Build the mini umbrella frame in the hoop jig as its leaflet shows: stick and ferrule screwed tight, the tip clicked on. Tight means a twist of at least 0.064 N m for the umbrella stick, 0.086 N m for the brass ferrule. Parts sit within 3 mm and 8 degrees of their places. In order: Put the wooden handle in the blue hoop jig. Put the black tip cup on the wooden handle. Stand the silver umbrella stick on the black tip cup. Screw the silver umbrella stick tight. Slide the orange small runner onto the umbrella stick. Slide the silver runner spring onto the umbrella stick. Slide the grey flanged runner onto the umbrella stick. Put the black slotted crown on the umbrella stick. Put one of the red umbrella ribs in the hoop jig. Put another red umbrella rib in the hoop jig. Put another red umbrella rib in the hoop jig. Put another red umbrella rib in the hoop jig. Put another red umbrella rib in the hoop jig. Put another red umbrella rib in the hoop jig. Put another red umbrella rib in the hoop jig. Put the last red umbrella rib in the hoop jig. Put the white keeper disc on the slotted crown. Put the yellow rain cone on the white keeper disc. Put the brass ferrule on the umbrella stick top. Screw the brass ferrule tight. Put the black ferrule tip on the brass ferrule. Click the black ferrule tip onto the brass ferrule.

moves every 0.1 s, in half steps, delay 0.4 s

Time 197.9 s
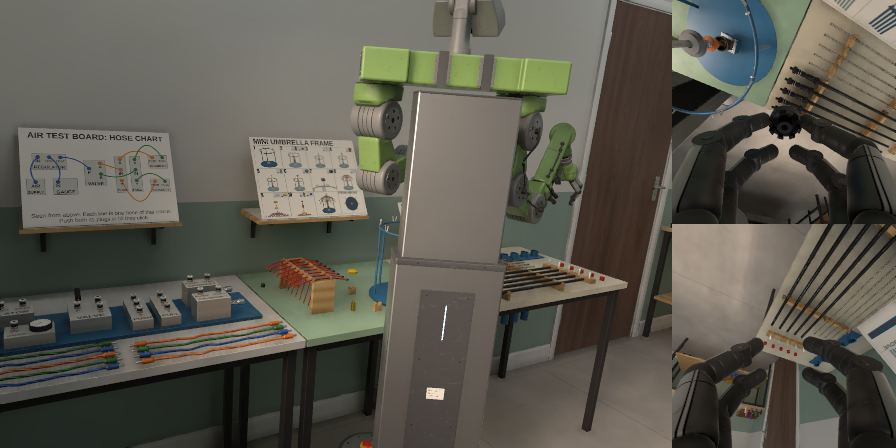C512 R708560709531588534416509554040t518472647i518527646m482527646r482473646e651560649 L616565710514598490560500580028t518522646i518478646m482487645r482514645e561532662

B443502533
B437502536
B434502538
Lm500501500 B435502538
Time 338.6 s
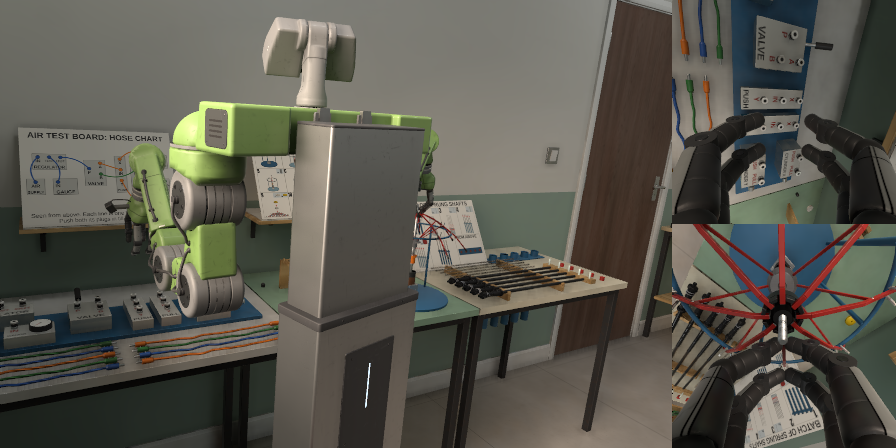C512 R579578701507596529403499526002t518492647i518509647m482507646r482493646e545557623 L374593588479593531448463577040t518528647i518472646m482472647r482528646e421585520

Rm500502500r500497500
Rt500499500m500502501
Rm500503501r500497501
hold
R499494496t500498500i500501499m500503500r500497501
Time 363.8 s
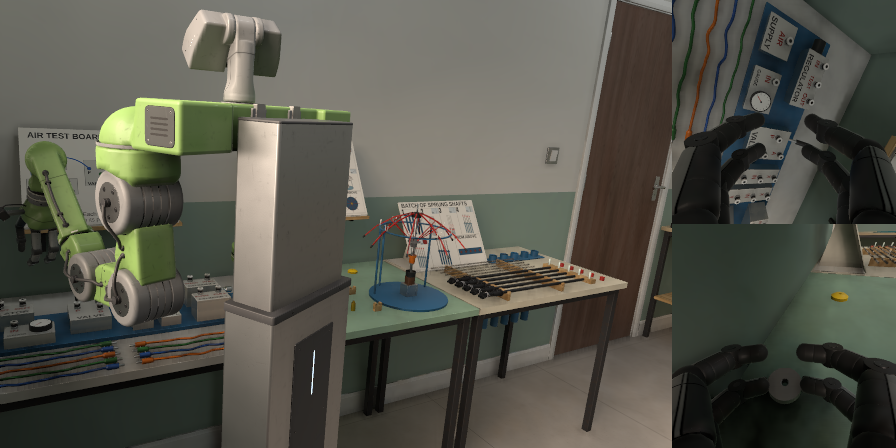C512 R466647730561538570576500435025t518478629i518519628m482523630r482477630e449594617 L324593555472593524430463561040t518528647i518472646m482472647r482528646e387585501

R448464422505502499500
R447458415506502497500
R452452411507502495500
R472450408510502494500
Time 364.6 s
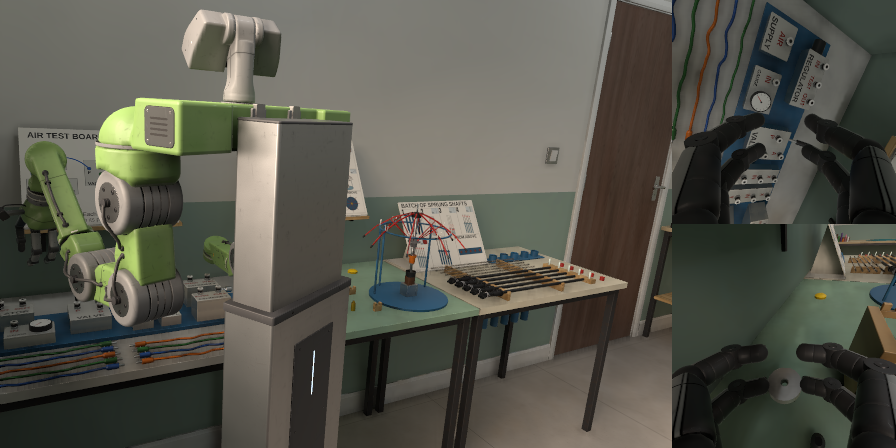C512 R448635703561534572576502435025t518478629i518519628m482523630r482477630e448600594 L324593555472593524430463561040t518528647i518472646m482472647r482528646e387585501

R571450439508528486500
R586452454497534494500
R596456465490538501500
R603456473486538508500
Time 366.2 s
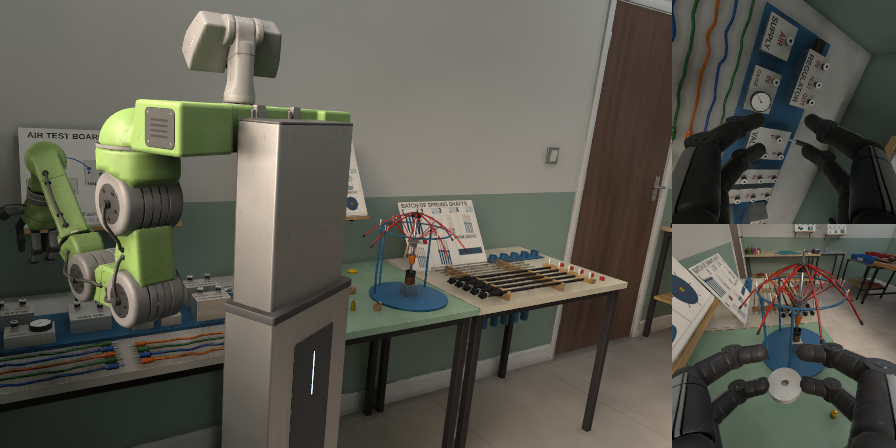C512 R509587677588536531535497406025t518478629i518519628m482523630r482477630e463590584 L324593555472593524430463561040t518528647i518472646m482472647r482528646e386585501

R590426496503504499500
R590428496503504499500
R590430496
R590430496503502499500
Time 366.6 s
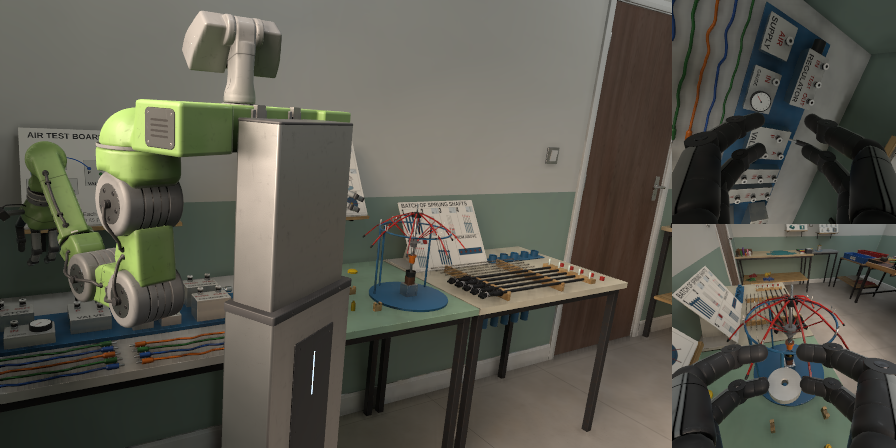C512 R527571678588538527530498405025t518478629i518519628m482523630r482477630e467584591 L324593555472593524430463561040t518528647i518472646m482472647r482528646e386585501

R584432495503502499500
R565446495
R543464497
R522482498
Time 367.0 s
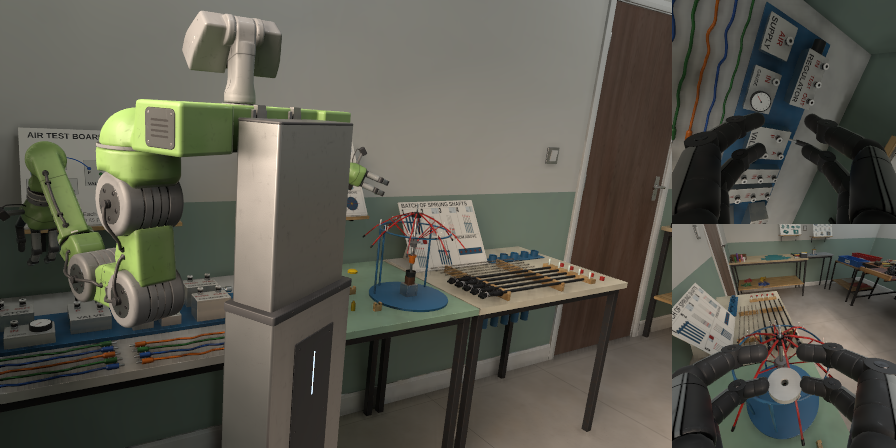C512 R546556677589538525528499404025t518478629i518519628m482523630r482477630e474577599 L324593555472593524430463561040t518528647i518472646m482472647r482528646e386585501

Re513528530
Re510530527
R500498496502502501500
hold
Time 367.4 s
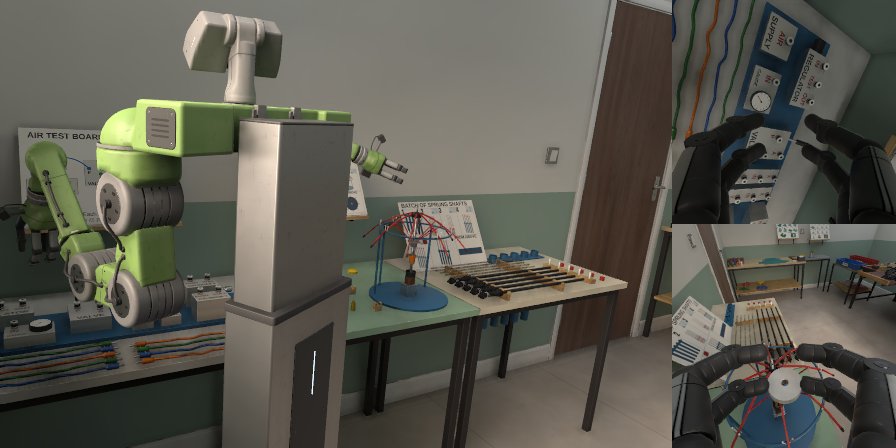C512 R558546677589538525527500404025t518478629i518519628m482523630r482477630e481570604 L324593555472593524430463561040t518528647i518472646m482472647r482528646e386585501

R501498498500500500500
hold
B493495500
R500498496 B481487500
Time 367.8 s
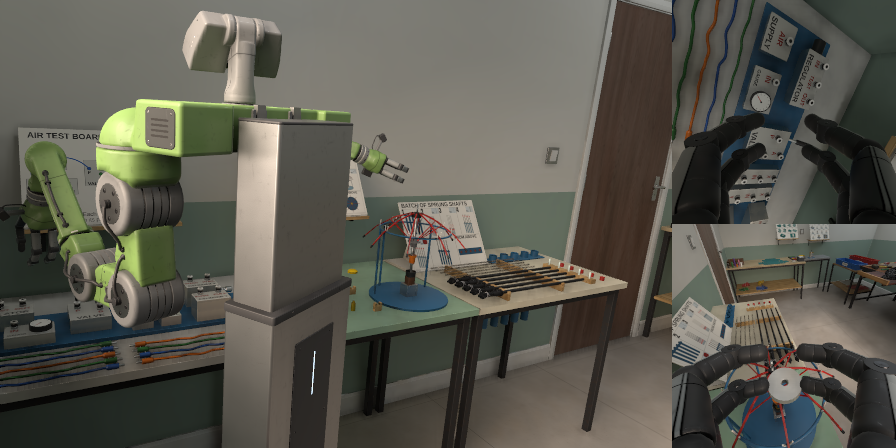C512 R558546677589538524526500403025t518478629i518519628m482523630r482477630e482569604 L324593555472593524430463561040t518528647i518472646m482472647r482528646e386585501

B467478500
B458472500
B454469499
B455470499
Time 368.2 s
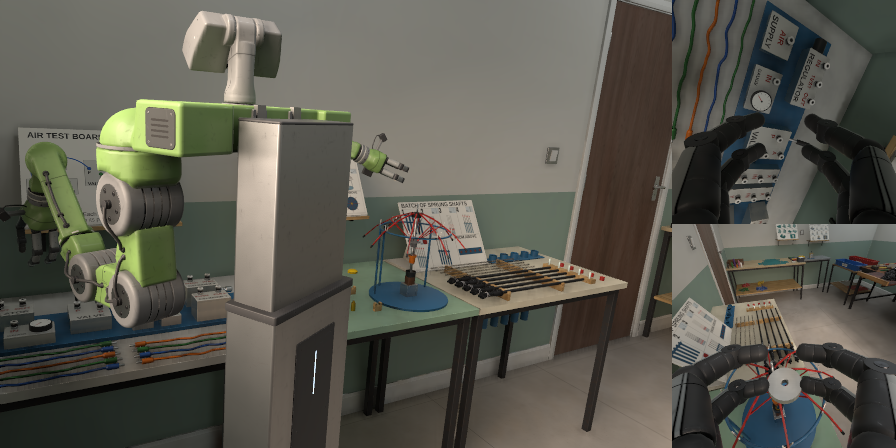C512 R559545677590537525526500404025t518478629i518519628m482523630r482477630e483569604 L325594555472593524430463561040t518528647i518472646m482472647r482528646e387585502

B461475500
B472482500
B486491500
hold
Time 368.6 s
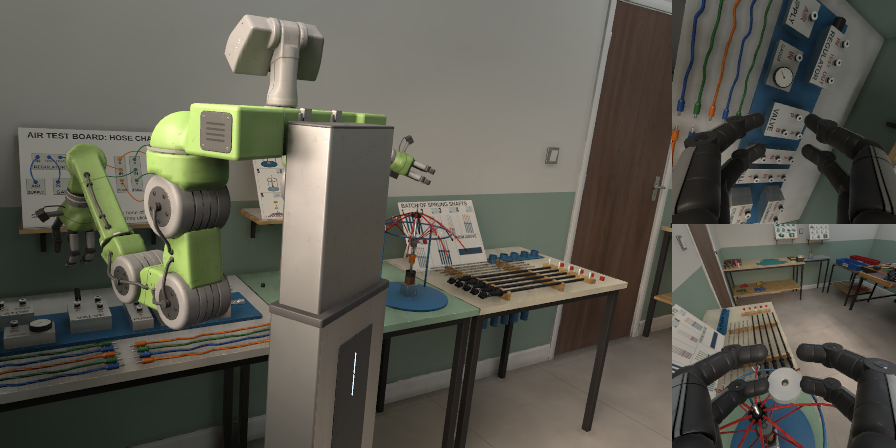C512 R583546678589538524526500403025t518478629i518519628m482523630r482477630e502569605 L349593556471593525430462561040t518528647i518472646m482472647r482528646e407585502

hold
hold
hold
hold
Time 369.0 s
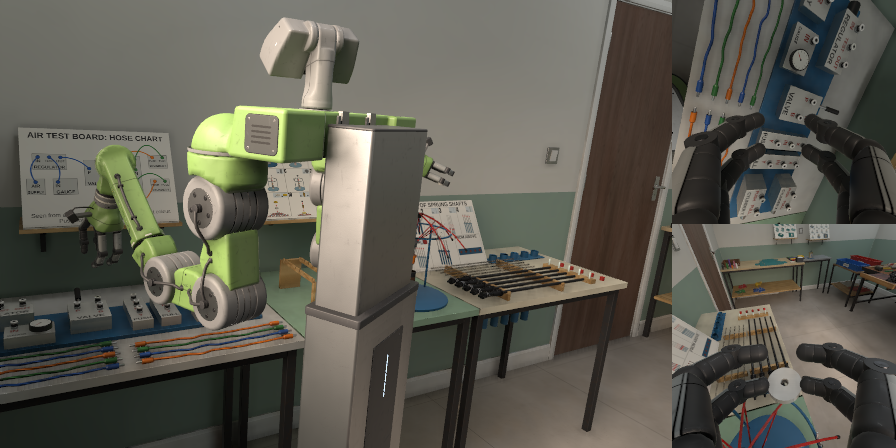C512 R595546678589538524526500404025t518478629i518519628m482523630r482477630e517569606 L361593557471593525430462561040t518528647i518472646m482472647r482528646e421585503

hold
hold
hold
hold
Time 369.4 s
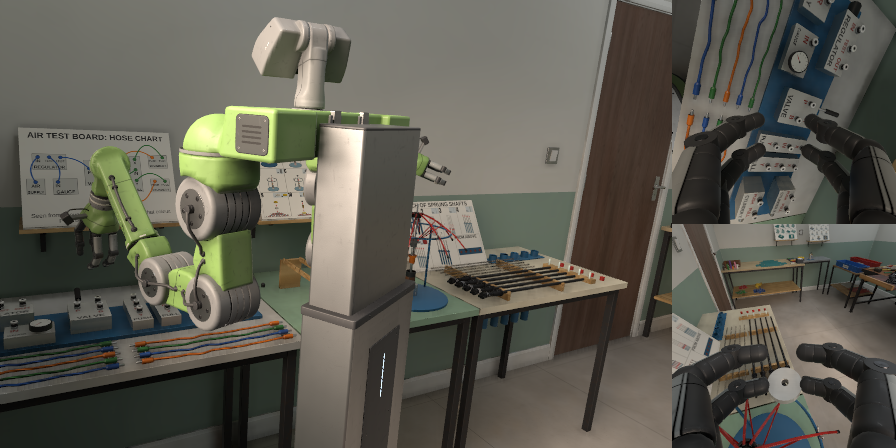C512 R593546679589537524526500404025t518478629i518519628m482523630r482477630e516569606 L359594557472593524430463561040t518528647i518472646m482472647r482528646e421585503

hold
hold
hold
hold
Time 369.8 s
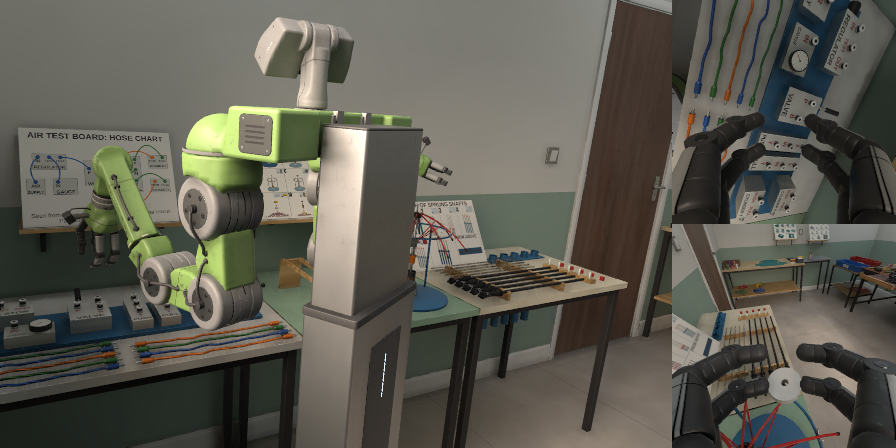C512 R593546678589537524526500404025t518478629i518519628m482523630r482477630e517569606 L359593557472593524430463561040t518528647i518472646m482472647r482528646e421585503

hold
R495506502500502500500
R488520509500506500500e493512512
R479538520500510500500
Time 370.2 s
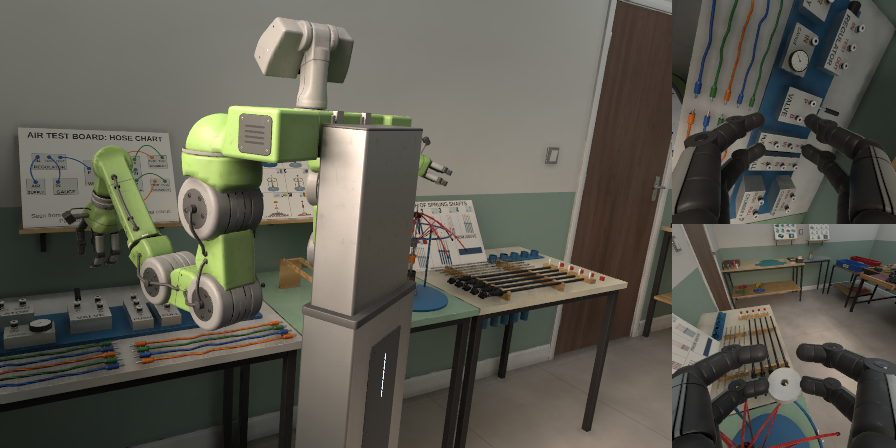C512 R594546679589538524526500404025t518478629i518519628m482523630r482477630e517569606 L359593557472593524430463561040t518528647i518472646m482472647r482528646e421585503

R472550530500512500500
R467556534500514500500
R466556531500514500500
R476542523500510500500
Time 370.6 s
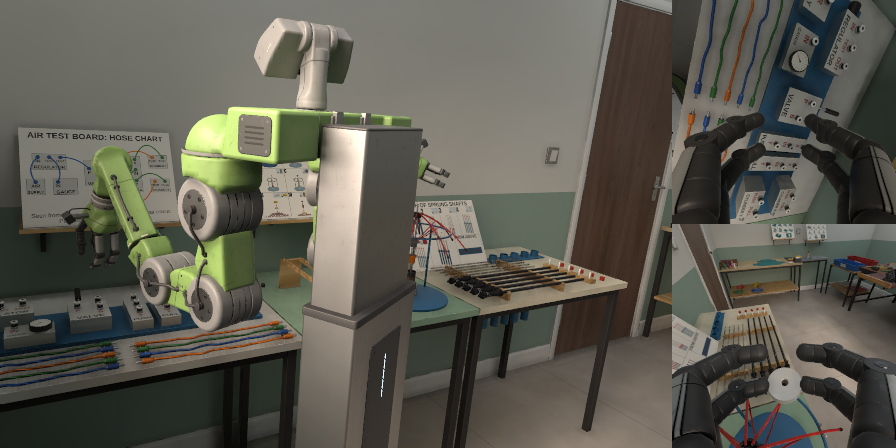C512 R592549680590538522524500403025t518478629i518519628m482523630r482477630e516570607 L359594557472593524430463561040t518528647i518472646m482472647r482528646e421585503

R483528513502506501500
R493512505502504501500
hold
R502498497500500500500
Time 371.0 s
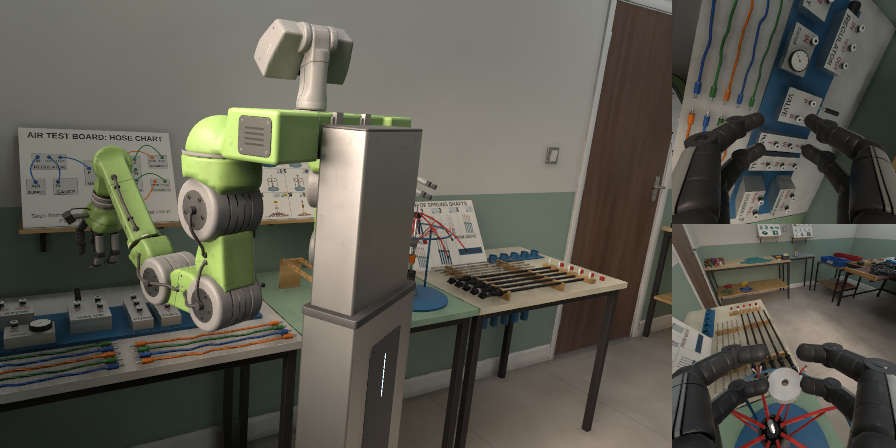C512 R585561687592537513514500401025t518478629i518519628m482523630r482477630e513573612 L359593557472593524430463561040t518528647i518472646m482472647r482528646e421585503

hold
hold
R492500498
R485502498
R479504500
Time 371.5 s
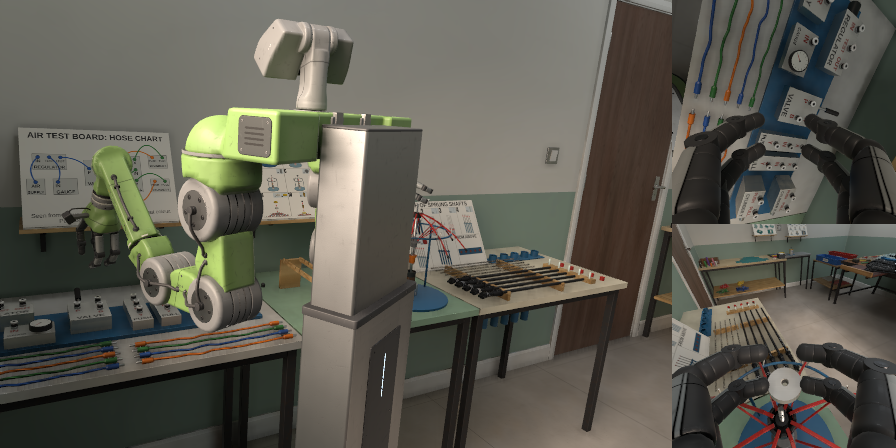C512 R584564689592538511512500401025t518478629i518519628m482523630r482477630e512573614 L359593557472593524430463561040t518528647i518472646m482472647r482528646e421585503

R478504499
R485506498
R495508497
R501508498
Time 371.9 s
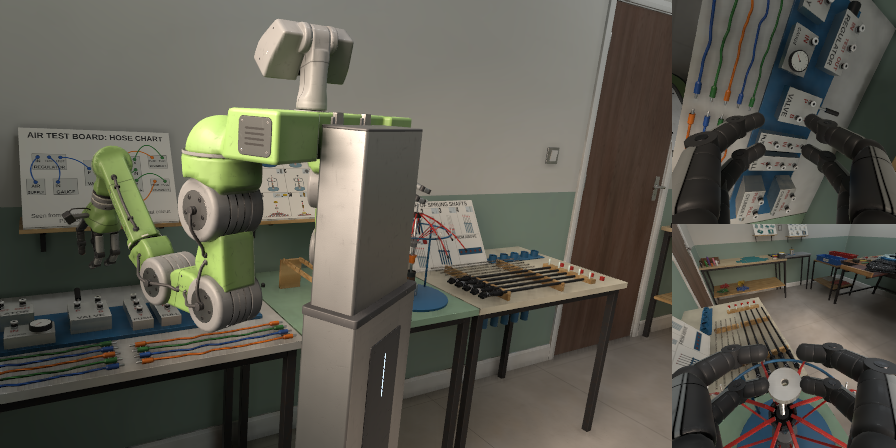C512 R581564689592538511512500401025t518478629i518519628m482523630r482477630e511574613 L359593557472593524430463561040t518528647i518472646m482472647r482528646e421585503

R501506498
R501504498
R499502497
R500500496
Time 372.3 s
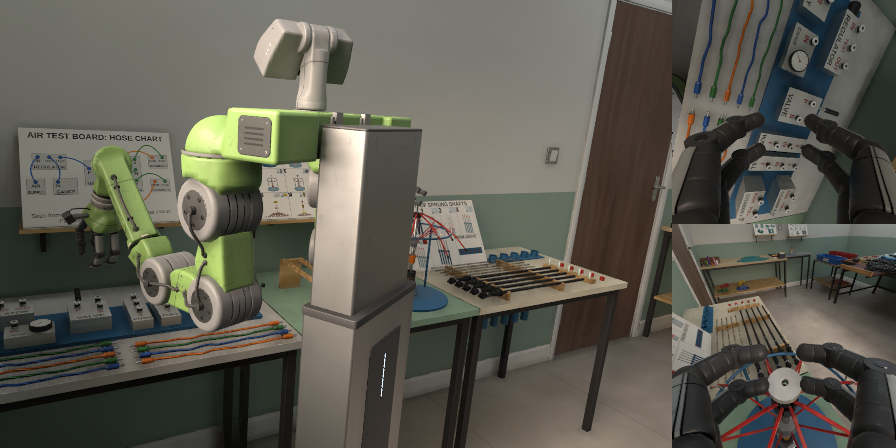C512 R579566689592537511512500401025t518478629i518519628m482523630r482477630e509575613 L359593557472593524430463561040t518528647i518472646m482472647r482528646e421585503

hold
hold
hold
R501504498
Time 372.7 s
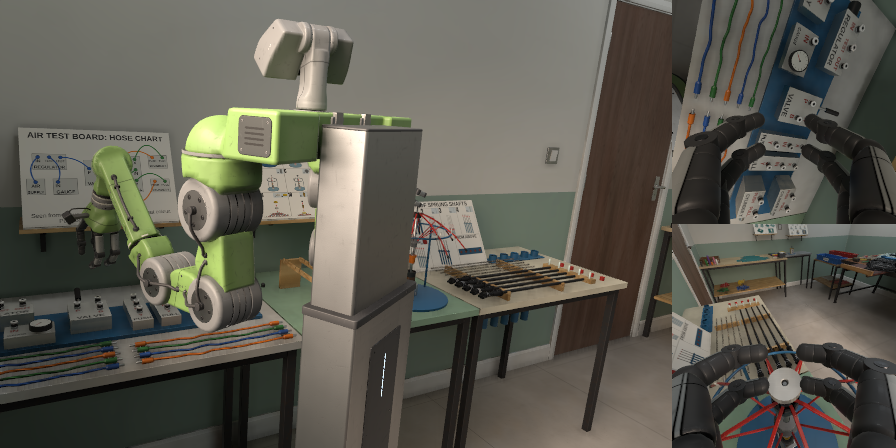C512 R579567689592538511512500401025t518478629i518519628m482523630r482477630e509575613 L359593557472593524430463561040t518528647i518472646m482472647r482528646e421585503

R501508498
R501514498
R500518496
R500520496
R499516497
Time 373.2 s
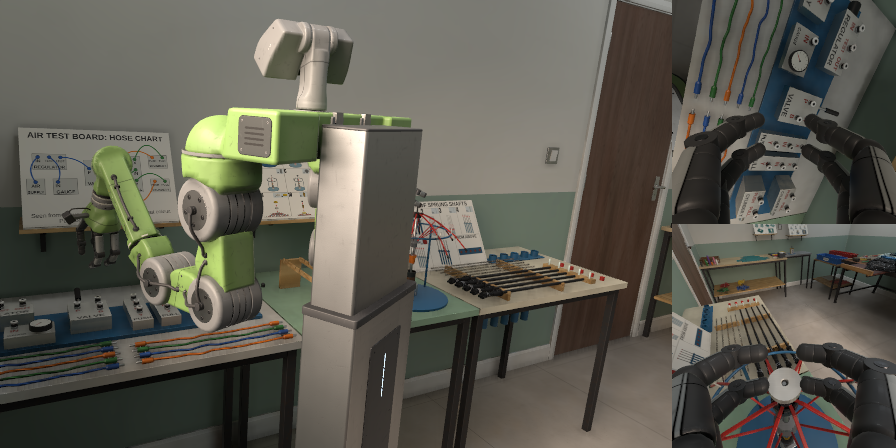C512 R579567689592538511512500401025t518478629i518519628m482523630r482477630e509575613 L359593557472593524430463561040t518528647i518472646m482472647r482528646e421585503

R499510497
R499506497
hold
hold
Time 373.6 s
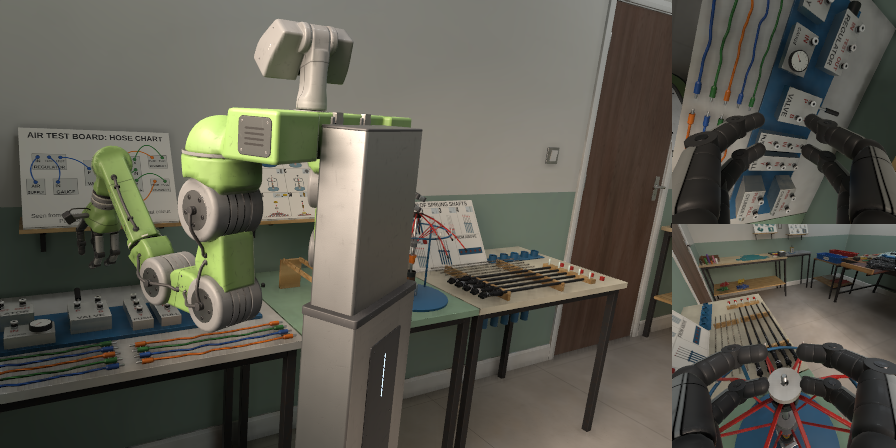C512 R579571689592538511512500401025t518478629i518519628m482523630r482477630e509577612 L359593557472593524430463561040t518528647i518472646m482472647r482528646e421585503

R502498497
hold
hold
hold
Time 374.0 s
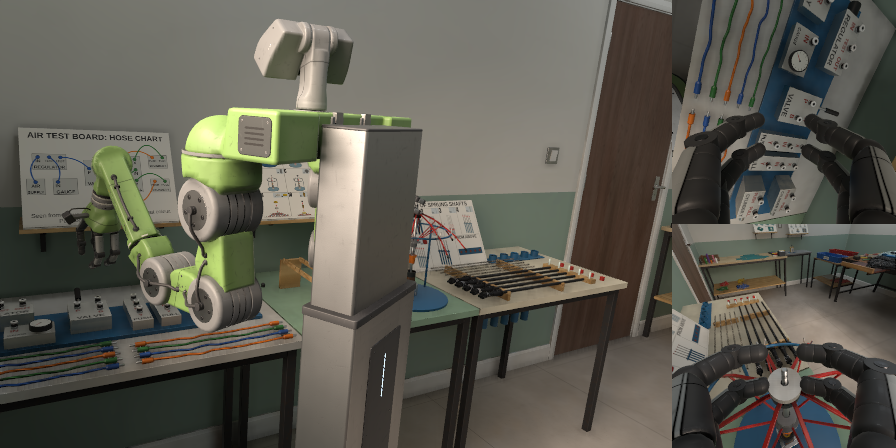C512 R578573689592538511512500401025t518478629i518519628m482523630r482477630e509578612 L359593557472593524430463561040t518528647i518472646m482472647r482528646e421585503

Rt500499500i500501500m500497499r500503499
Rt500496501i500506501m500502500r500498500
Rt500492502i500511502m500507501r500493501
Rt500491501i500511502m500508501r500492501
Rt500494501r500493501
Rt500497500
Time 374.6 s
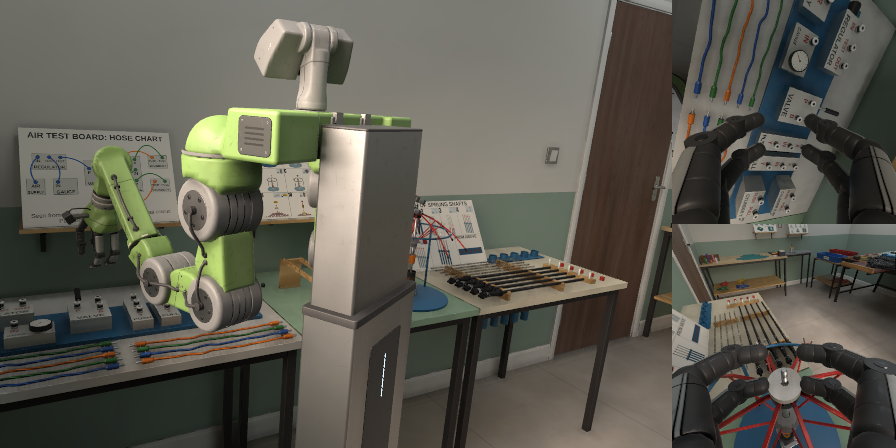C512 R579573689592538511512500401026t518478629i518519628m482523630r482477630e509578612 L359593557472593524430463561040t518528647i518472646m482472647r482528646e421585503

hold
hold
hold
hold
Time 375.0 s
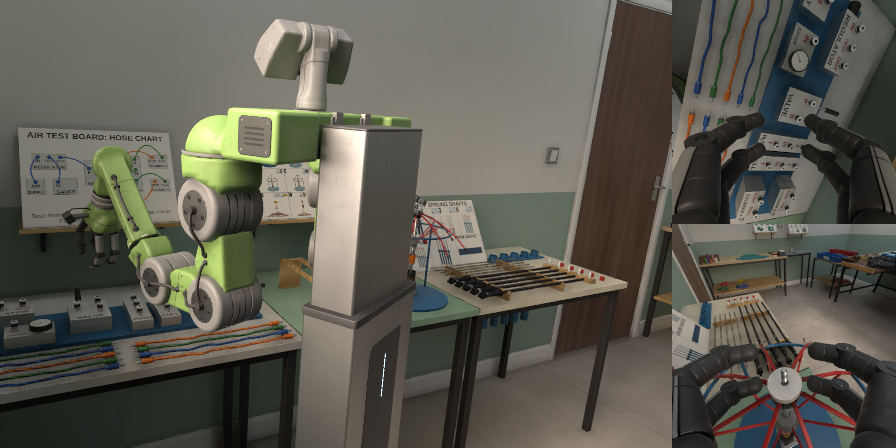C512 R579573689592538511512500401046t518469631i518530630m482530631r482470631e509578612 L359593557472593524430463561040t518528647i518472646m482472647r482528646e421585503

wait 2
R496496495
R489492496
R475490495
R458486492502498501500
R439486491502492501500t500499500i500502500m500501500r500499500
R421490490503486502500
R409498490505480503500
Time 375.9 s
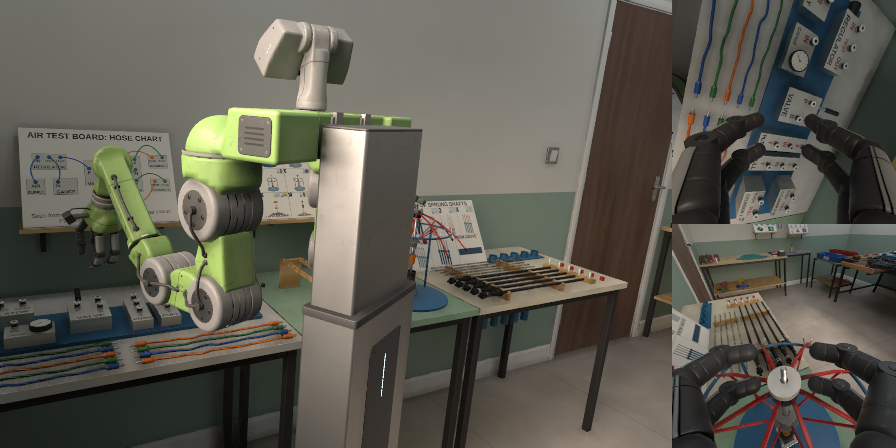C512 R578573689592538511512500401047t518468631i518531631m482531631r482469631e509578611 L359593557472593524430463561040t518528647i518472646m482472647r482528646e421585503

R402504490505476503500i500500501
R404518494505474503500i500500501
R418540499504476505500
R433562505504480505500
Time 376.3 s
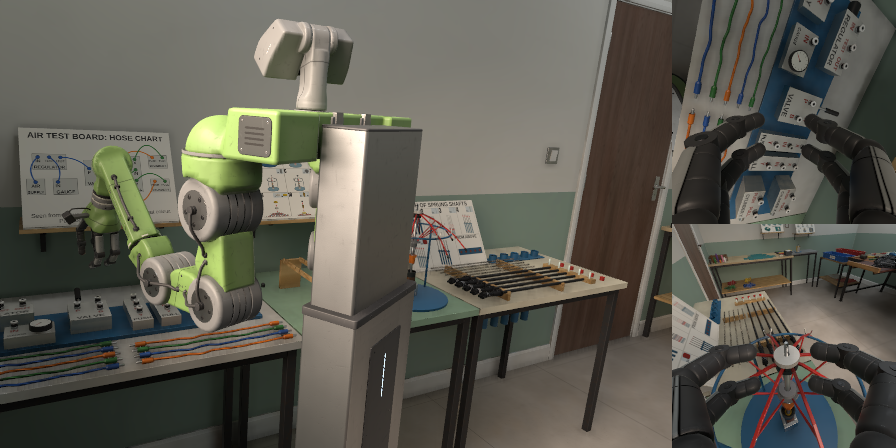C512 R565571688591538517518502402049t518468631i518532630m482532631r482468631e504579607 L359593557472593524430463561040t518528647i518472646m482472647r482528646e421585503

R446582511504482505500
R454594516504482505500
R457596515503482506500
R461594519503482506500
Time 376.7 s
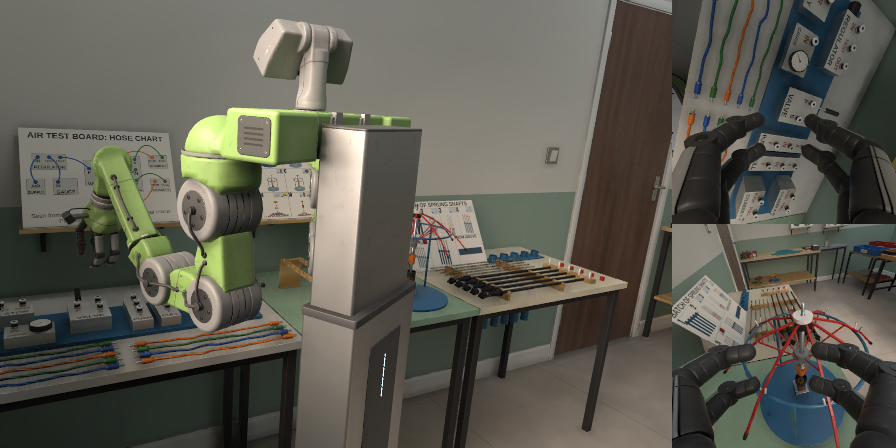C512 R545575688585539534535506407049t518467631i518533631m482532631r482468631e498585597 L359593557472593524430463561040t518528647i518472646m482472647r482528646e421585503

R468592528506484506500
R474592538504484505500
R479592545504482505500
R484588553504482505500
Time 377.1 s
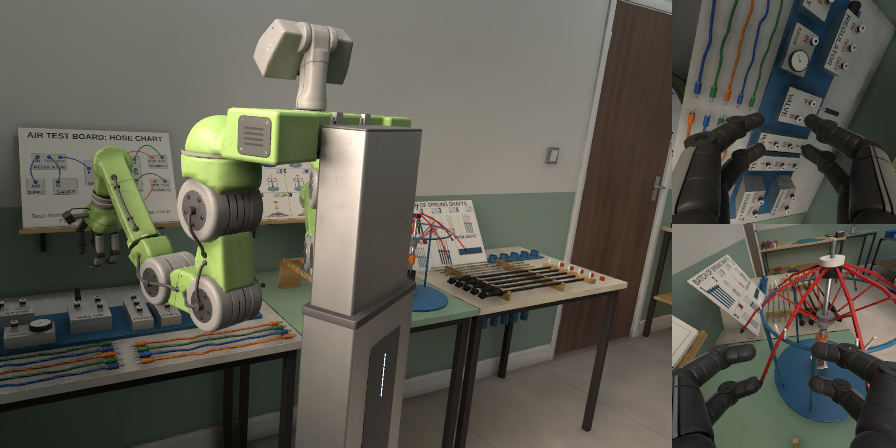C512 R534594691579541546547510412049t518467631i518533631m482532631r482468631e497594590 L359593557472593524430463561040t518528647i518472646m482472647r482528646e421585503

R486584557502480504500
R490574566499474502500
R494564575495466497500
R500552585492460493500
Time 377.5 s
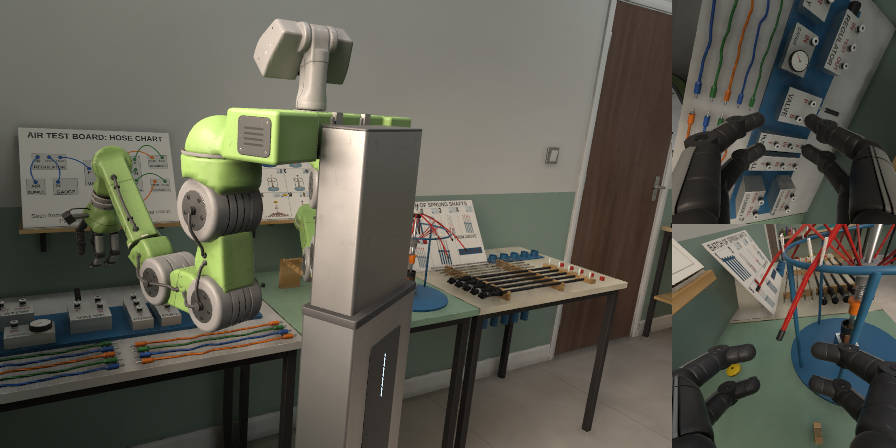C512 R528613700572542556556514418049t518467631i518533631m482532631r482468631e496600589 L359593557472593524430463561040t518528647i518472646m482472647r482528646e421585503

R504546590491456492500
R505542593491456492500
R506540591491456492500
R504532578492462493500
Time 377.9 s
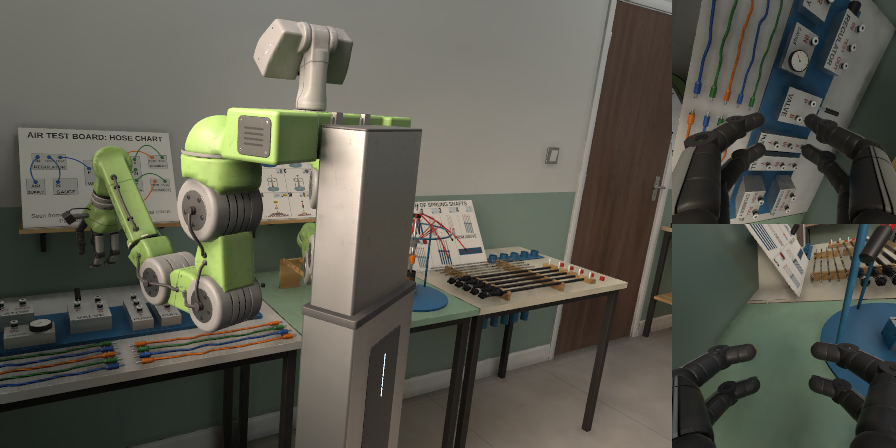C512 R525630714561543567569513429049t518467631i518533631m482532631r482468631e497603596 L359593557472593524430463561040t518528647i518472646m482472647r482528646e421585503

R503520555494470494500
R504510530497482498500
R505500512498492499500
hold
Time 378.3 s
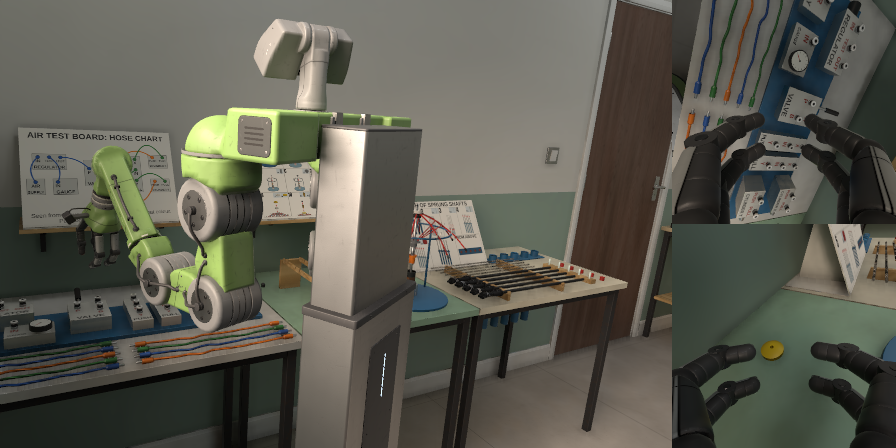C512 R525640734542545579587504452049t518467631i518532631m482532631r482468631e500600608 L359593557472593524430463561040t518528647i518472646m482472647r482528646e421585503

hold
hold
hold
hold
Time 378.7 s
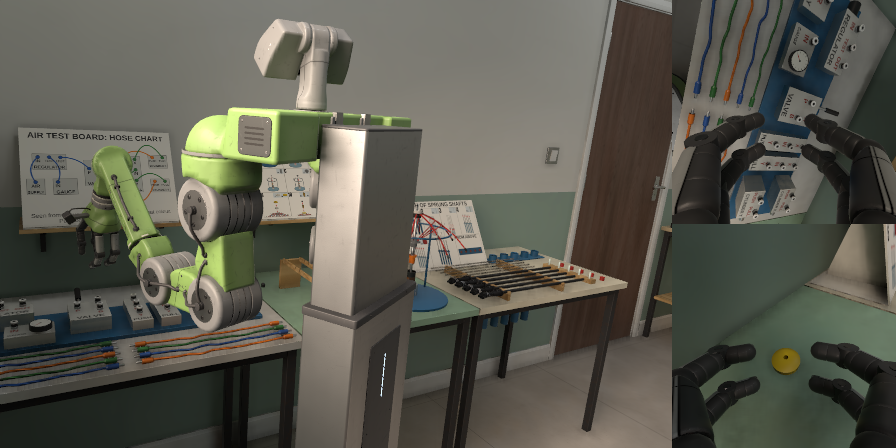C512 R525644742532547582593500464049t518467631i518533631m482532631r482468631e503597615 L359593557472593524430463561040t518528647i518472646m482472647r482528646e421585503

R501498498
hold
R501498498
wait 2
R506502510
R512510523
R518516533
R517520535
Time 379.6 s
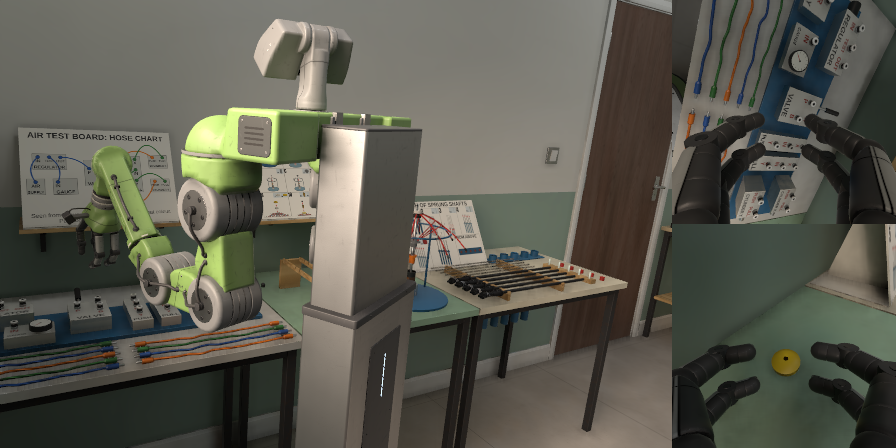C512 R525644743531547582593500464049t518467631i518533631m482532631r482468631e503596616 L359593557472593524430463561040t518528647i518472646m482472647r482528646e421585503

R514514528
R509510517
R503506506
R502504501
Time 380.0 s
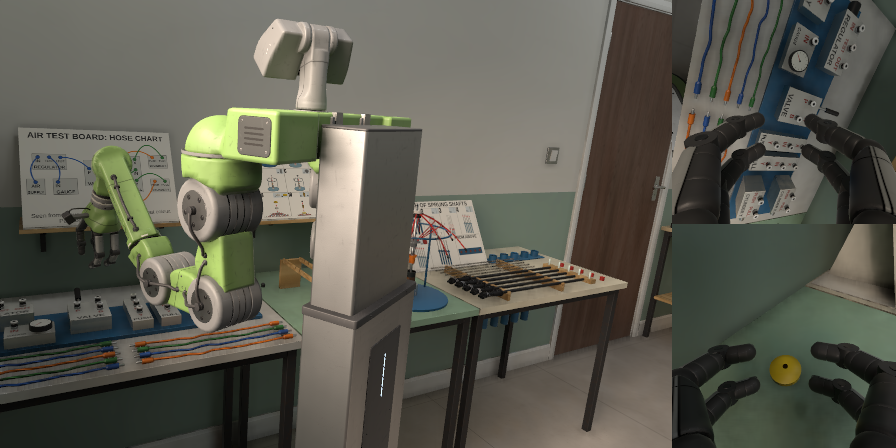C512 R528647747532547582593500464049t518467631i518533631m482532631r482468631e504594622 L359593557472593524430463561040t518528647i518472646m482472647r482528646e421585503

hold
hold
Rm500501501r500499501
Rt500503500i500497499m500497500r500503500
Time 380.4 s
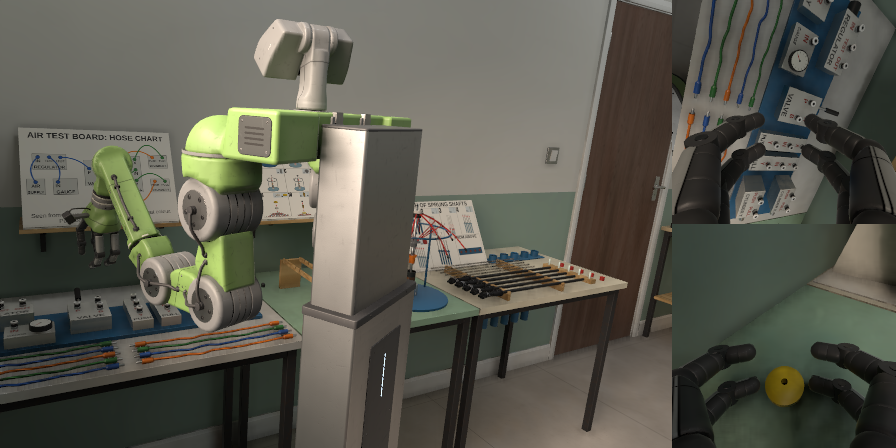C512 R530650752532547582593500464049t518467631i518533631m482532631r482468631e505592628 L359593557472593524430463561040t518528647i518472646m482472647r482528646e421585503

Rt500505500i500495499m500495500r500505500
hold
Rt500503500i500495500m500495500r500505500
Rt500505500i500495500m500495500r500505500
Rt500501500i500499500m500499500r500501500
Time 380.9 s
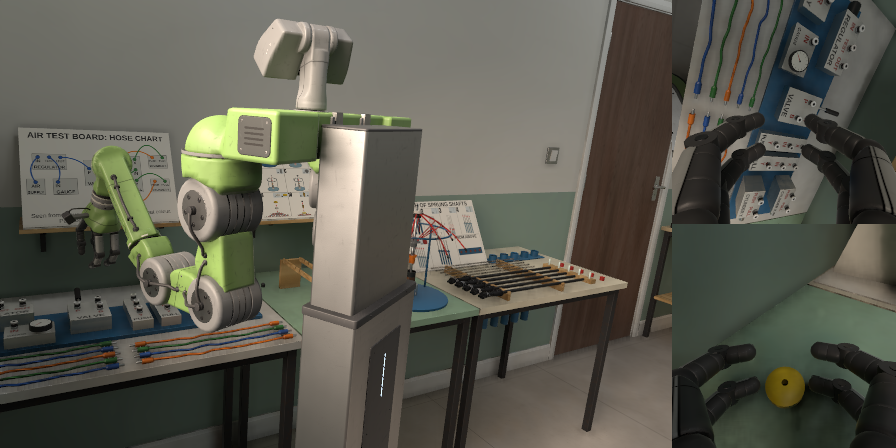C512 R530650752531547583593500464049t518468631i518532631m482532631r482468631e505592629 L359593557472593524430463561040t518528647i518472646m482472647r482528646e421585503

Rt500502499i500497499m500496499r500504499
Rt500502498i500496498m500495498r500505498
Rt500503499m500494498
Rt500503499i500496499r500505498
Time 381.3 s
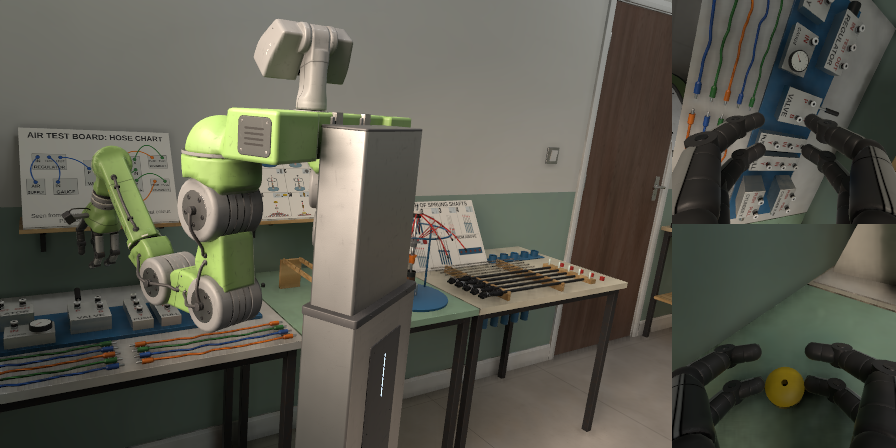C512 R530650752531547583593500464037t518473631i518526631m482527631r482473631e505592629 L359593557472593524430463561040t518528647i518472646m482472647r482528646e421585503

hold
Ri500499500
hold
R500494496
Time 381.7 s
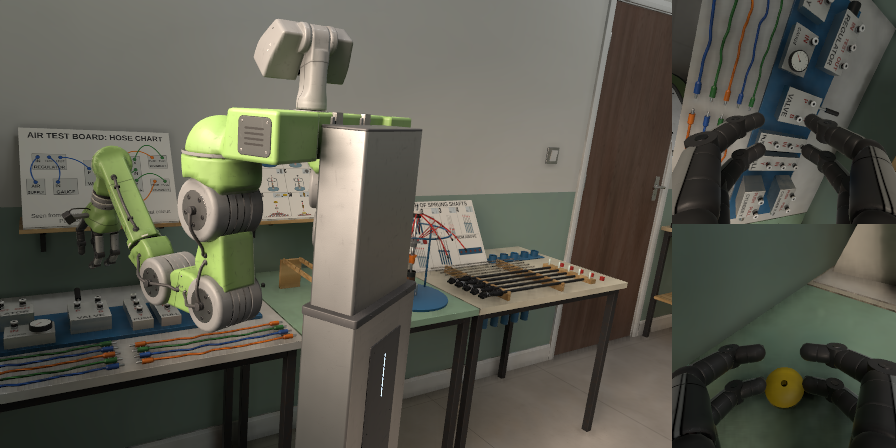C512 R530650752531547583593500464029t518477630i518522629m482525630r482474630e505592629 L359593557472593524430463561040t518528647i518472646m482472647r482528646e421585503

R500490496
R499482497
R499476497
hold
R500492496
hold
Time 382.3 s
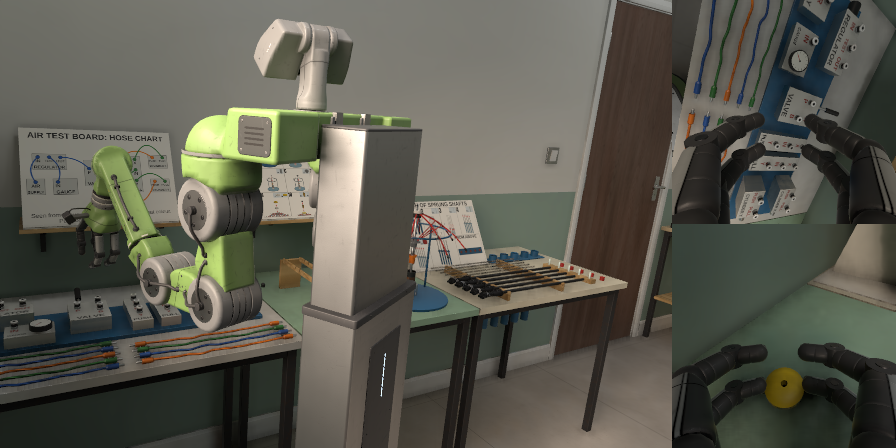C512 R530650752531547582593500464026t518478629i518520629m482525630r482474630e505592628 L359593557472593524430463561040t518528647i518472646m482472647r482528646e421585503

hold
R497494485
R492490470
R486484448502504501500
